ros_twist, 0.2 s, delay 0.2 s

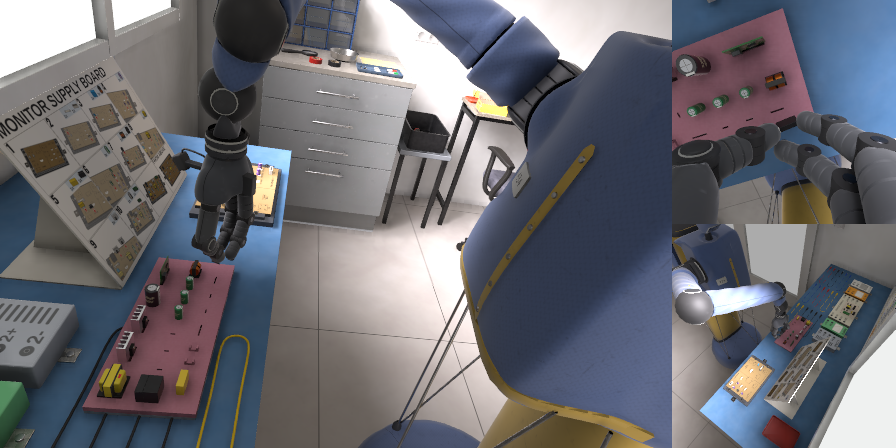R 607 13 82, 0 0 -100, -24 -97 0, 4, tips 0 -15 175, 15 21 178, -15 1 174. Camera 427 577 531, 0 -84 -53, -98 -11 17

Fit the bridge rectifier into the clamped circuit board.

twist: {linear: {x: -0.008, y: -0.227, z: 0.016}, angular: {x: -0.07, y: 0.01, z: -0.03}}
gripper: {position: 0.000}
thumb: {thumb_x: 0.000, thumb_y: 0.000, thumb_z: 0.000}
index: {index_x: 0.000, index_y: 0.000, index_z: 0.000}
middle: {middle_x: 0.000, middle_y: 0.000, middle_z: 0.000}
